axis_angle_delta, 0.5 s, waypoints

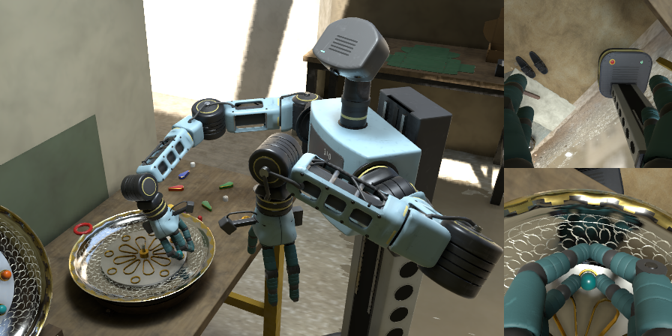R 460 -72 86, -43 8 -90, 18 98 0, 0, tips 19 -4 129, 19 8 129, -19 14 131, -19 -14 131. L 352 325 334, 0 0 -100, 0 -100 0, 112, tips 19 66 131, 19 -66 131, -19 -66 131, -19 66 131. Base. Camera 567 944 919, -24 -83 -50, -96 27 1

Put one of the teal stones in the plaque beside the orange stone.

right position: 0.0 0.0 0.5; gripper: 2.5; thumb: 0.0 -1.6 0.2; index: 0.0 1.4 0.2; middle: 0.0 0.5 0.0; ring: 0.0 -0.5 0.0
left position: 0.0 0.0 0.0; rotation: 0.80 -0.60 -0.06 0.1
base: 0.0 0.0 0.0
